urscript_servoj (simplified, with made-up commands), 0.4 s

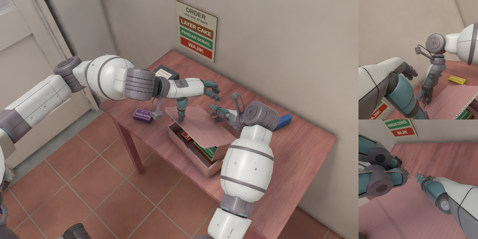R joints 99 25 -45 71 95 -98 37, 794 -45 136, -74 41 -53, 67 46 -58, 35, tips 73 128 92, 38 177 120, 6 189 126. L joints 113 31 -62 114 42 -86 56, 782 -28 268, 29 -7 -95, -92 25 -30, 119, tips 22 14 152, 30 -130 153, 6 -130 154. Torso joints 325. Base. Camera 418 -441 964, 32 49 -81, 78 -62 -6
right: servoj([1.7301, 0.4420, -0.7906, 1.2462, 1.6518, -1.7123, 0.6376])
right: rq_move(180)
right: set_thumb([0.073, 0.128, 0.092])
right: set_index([0.038, 0.177, 0.120])
right: set_middle([0.006, 0.189, 0.126])
left: servoj([1.9642, 0.5358, -1.0738, 1.9831, 0.7272, -1.5073, 0.9747])
left: rq_move(0)
left: set_thumb([0.022, 0.014, 0.152])
left: set_index([0.030, -0.130, 0.153])
left: set_middle([0.006, -0.130, 0.154])
set_torso([0.325])
set_base([0.000, 0.000, 0.0000])

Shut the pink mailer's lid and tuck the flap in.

right: servoj([1.7267, 0.4446, -0.7893, 1.2533, 1.6537, -1.7120, 0.6415])
right: set_middle([0.005, 0.189, 0.127])
left: servoj([1.8732, 0.5637, -1.1234, 2.0723, 0.7132, -1.5328, 1.0435])
left: set_index([0.030, -0.130, 0.154])
set_base([0.000, 0.000, 0.0002])
